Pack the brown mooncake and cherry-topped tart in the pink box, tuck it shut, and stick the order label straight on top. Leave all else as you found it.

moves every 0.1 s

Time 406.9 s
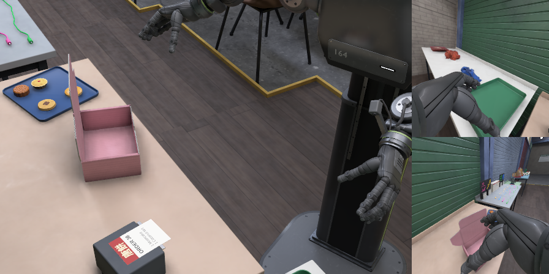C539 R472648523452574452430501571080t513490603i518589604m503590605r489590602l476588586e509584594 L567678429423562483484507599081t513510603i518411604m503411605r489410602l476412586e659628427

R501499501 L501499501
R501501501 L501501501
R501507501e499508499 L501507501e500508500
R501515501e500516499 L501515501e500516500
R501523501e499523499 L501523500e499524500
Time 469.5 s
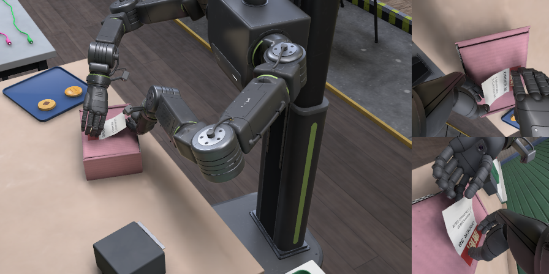C539 R423726544467594489523497403037t512514605i517564606m503565605r490565603l477566592e439689644 L446720549434519572485402513014t513474605i518448605m503448606r489447602l477446592e505676457

L507499500499500498500
L513498499497499497500
L515498495494498494500
Ri501501500 L511498489492496491500
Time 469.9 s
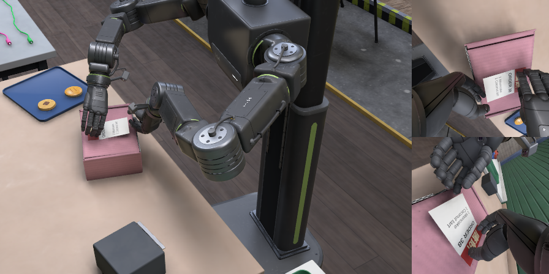C539 R423726544467594489523497403037t512514605i517564606m503565605r490565603l477566592e439689644 L450720548434526570480403517014t513474605i518448605m503448606r489447602l477446592e506675457

L501498480488494488500e493477502
L492498473485493485500e488471506
L486498468483492483500
L484497466483492482500
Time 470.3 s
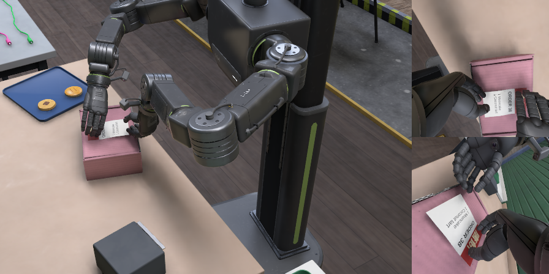C539 R423726544467594489523497403037t512514605i518564605m503565605r490565603l477566592e439690644 L447720538435549558462413531014t513474605i518448605m503448606r489447602l477446592e503666458

L484498468483492482500
R500507501 L484500471485493484500e484477513
R504508502 L485508479489495489500e485481513
R508508503 L486515487493497494500e488490510
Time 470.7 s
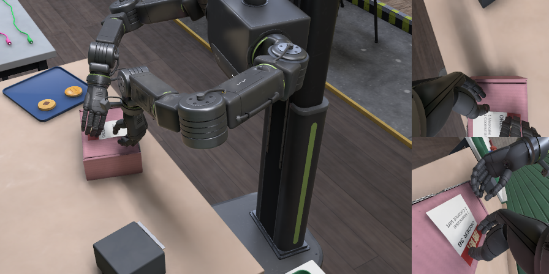C539 R424727544467594489523497403037t512515604i517565605m503565605r490565603l477566592e439689644 L442722528441568544445427540014t513474605i518448605m503448606r489447602l477446592e498658462

R514508504t506501500 L491518494e490501509
R519508505e503503505 L496515497499499499500
R522508505t508500500e503502506 L499509499
R523508505 L500506500500500500500m500496501
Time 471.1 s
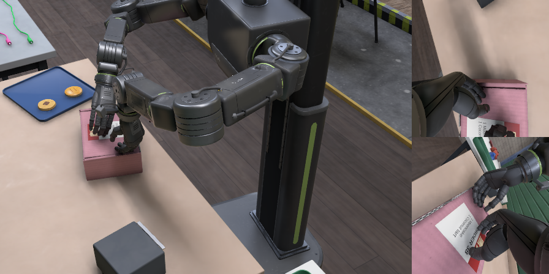C539 R430727546466594489523497403037t511515604i516565605m503565605r490565603l477566592e440690646 L441726527442570542444428541010t513474605i518449605m503453604r489447602l477446592e496658464

R522509505t508500500 Lm500493502
R521508505i503500500e506512504 Lm500491503
R521508506t509500501i503500501e508516504 Li500498501m500490503
R522508506i503499501e510520504 Li500497501m500488504r500499501
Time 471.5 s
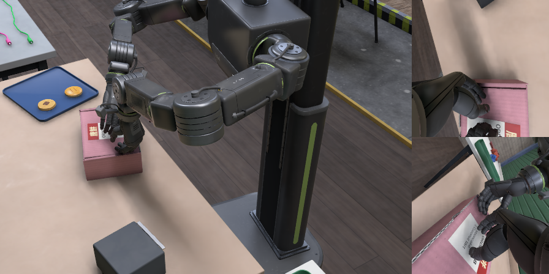C539 R436727547466594489523497403037t511515604i517565605m503565605r490565603l477566592e442692648 L441726527442570542444429541009t513474605i518450605m504454603r490448602l477446592e496658464

R520508508t509499501i503499501e511519505 Lm500487504
R517509510e511516508 Lm500486504r500499501
R510509513i503499500e512513512 L499504500i500496501m500485505
R503509516t509498500e512511514 Lm500484505r500499500
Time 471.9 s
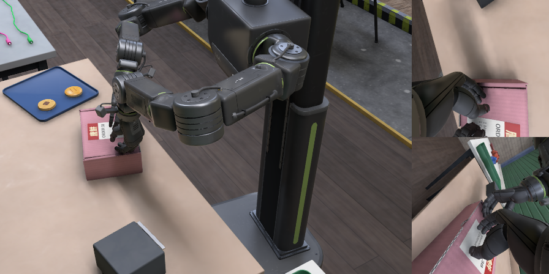C539 R441727550467594488523496403036t512518604i518567606m503565605r490565603l477566592e445697650 L441726527442570542444428541010t513474605i518449605m504453603r490447603l477446592e496658464

R495508515i503497500e510506514 Lm500483505
R489508513t509494500i502494499 Li500496501m500483505
R484508507t508491501i502490500 Lm500482505
R480508503t500496501i499499500m500499500 Lm500481505
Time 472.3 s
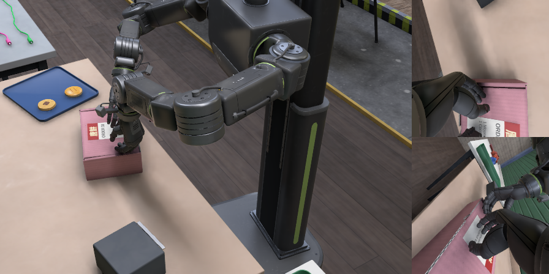C539 R439727553468594488523496403031t519523603i521570606m503565605r490565603l477566592e447698653 L440726527442570542444428541011t513474605i518448605m504452604r490446602l477446592e496658464

R476508500t496502501i497498500m500498500r500498500l500498500 Li500496500m499480504r500501500
R474508498
R474507496t494498501r500500499l500501500 Lm499479504
R475507496t493486502i499489499m500501500r500501500l500501500 Lm499479504
